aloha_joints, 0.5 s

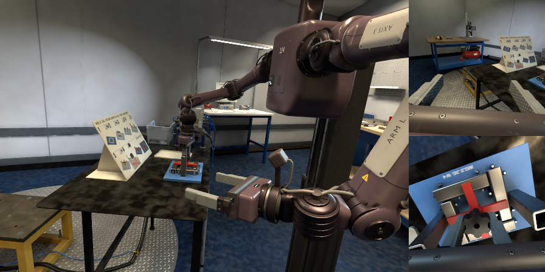R joints 42 56 -61 90 -76 -25 132, 437 -311 81, 0 0 -100, 30 95 0, 39. L joints -1 94 -79 109 67 29 -112, 366 348 249, 83 -56 -7, -56 -83 -4, 110. Torso joints 858. Base. Camera 401 795 462, -4 -97 -23, -100 3 7
[-0.018, 1.635, -1.388, 1.894, 1.176, 0.499, -1.948, 1.00, 0.732, 0.972, -1.067, 1.569, -1.329, -0.436, 2.300, 0.35, 0.858, 0.000, 0.000, 0.000]

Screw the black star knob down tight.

[-0.018, 1.635, -1.387, 1.894, 1.175, 0.499, -1.948, 1.00, 0.698, 0.961, -1.014, 1.564, -1.350, -0.453, 2.644, 0.26, 0.858, 0.000, 0.000, 0.000]
